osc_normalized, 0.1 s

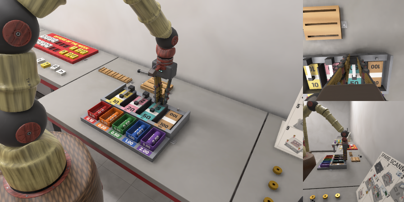R 557 147 48, 0 0 -100, 42 -91 0, 23. Base. Camera 93 -507 630, 43 68 -60, 86 -51 4

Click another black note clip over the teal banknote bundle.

[-0.003, -0.001, -0.025, 0.000, 0.000, 0.000, 0.80, 0.000, 0.000, 0.000]
